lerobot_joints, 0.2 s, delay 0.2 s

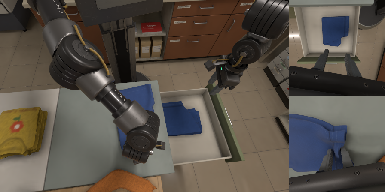R joints 86 -4 -133 40 -63 38 -124, 616 -128 866, -18 2 -98, 98 -9 -18, 23. L joints 105 32 -110 100 -72 13 40, 536 225 1022, -2 -8 -100, -88 47 -3, 44. Torso joints 795. Base. Camera 719 -149 1523, -42 19 -89, 36 93 3
{"right_j1.pos": 86.3, "right_j2.pos": -4.3, "right_j3.pos": -132.8, "right_j4.pos": 39.5, "right_j5.pos": -63.5, "right_j6.pos": 37.6, "right_j7.pos": -124.5, "right_grip.pos": 21, "left_j1.pos": 104.8, "left_j2.pos": 31.7, "left_j3.pos": -109.9, "left_j4.pos": 99.7, "left_j5.pos": -71.9, "left_j6.pos": 13.0, "left_j7.pos": 40.1, "left_grip.pos": 40, "t1.pos": 794.5, "forward.pos": 0.0, "left.pos": 0.0, "turn_left.pos": 0.0}

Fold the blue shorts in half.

{"right_j1.pos": 86.4, "right_j2.pos": -4.1, "right_j3.pos": -132.4, "right_j4.pos": 40.0, "right_j5.pos": -63.6, "right_j6.pos": 36.8, "right_j7.pos": -124.2, "right_grip.pos": 23, "left_j1.pos": 104.7, "left_j2.pos": 31.7, "left_j3.pos": -109.9, "left_j4.pos": 99.6, "left_j5.pos": -71.9, "left_j6.pos": 13.0, "left_j7.pos": 40.0, "left_grip.pos": 40, "t1.pos": 794.4, "forward.pos": 0.0, "left.pos": 0.0, "turn_left.pos": 0.0}
